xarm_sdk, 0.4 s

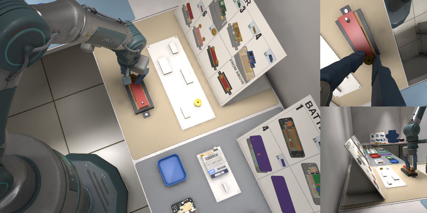R 485 176 55, -8 7 -99, -67 74 11, 24. Camera 380 -287 1033, 14 30 -94, 88 -47 -2
arm.set_servo_cartesian([485.4, 176.4, 55.2, 173.9, -0.5, -137.9])
arm.set_gripper_position(229)

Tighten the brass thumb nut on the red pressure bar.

arm.set_servo_cartesian([497.8, 179.3, 54.8, 173.8, 0.3, -193.7])
arm.set_gripper_position(190)
